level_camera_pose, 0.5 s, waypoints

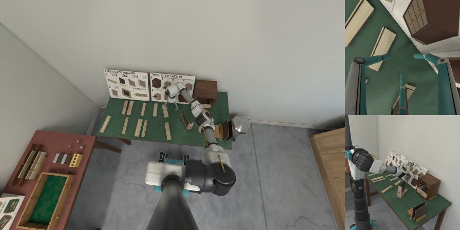R -4 1140 586, 0 100 0, 97 0 23, 76, tips 0 -45 200, 38 22 200, -38 22 199. Base. Camera 1180, 0 92 40, 100 0 0
R499785397500600500597500523076t500500500i500500500m500500500 B500500500

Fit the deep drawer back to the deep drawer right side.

R500785396500600500597500523076m499500500 B500520502
